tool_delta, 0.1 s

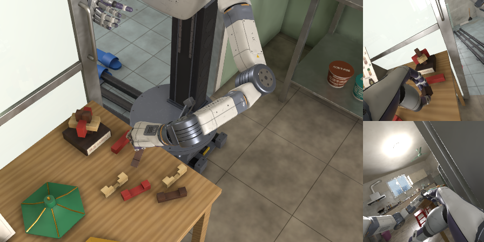R -150 809 1118, 94 15 -31, -23 -39 -89, 96, tips 15 -12 123, 21 106 124, 4 106 125, -13 107 122, -28 104 102. L -71 1010 753, -16 96 21, 95 21 -24, 16, tips 15 -31 124, 24 -62 125, 6 -62 125, -10 -43 56, -22 -42 51. Camera 1089, 3 77 64, 100 -5 0

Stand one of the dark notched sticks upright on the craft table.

L496494493502516488485t503478492i498512496m500509496r500501500l501501500
